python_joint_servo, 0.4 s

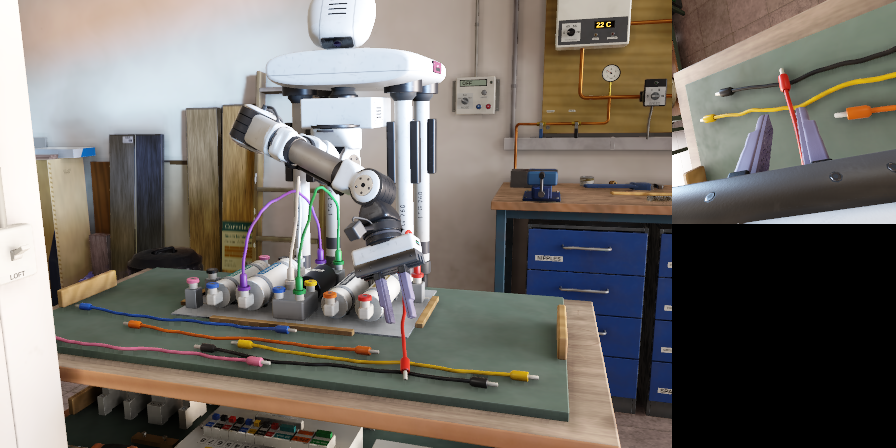R joints 17 109 -110 90 -92 46 82, 839 308 96, 42 31 -85, 2 -94 -34, 26. Torso joints 670. Base. Camera 1785 527 429, -93 -32 -18, -32 95 -2
arm.servo_j([0.289, 1.908, -1.912, 1.574, -1.600, 0.796, 1.437])
arm.gripper.move(0.026)
torso.move(0.670)
base.move(0.000, 0.000, 0.000)

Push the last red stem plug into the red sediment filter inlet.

arm.servo_j([0.286, 1.907, -1.943, 1.598, -1.741, 0.769, 1.641])
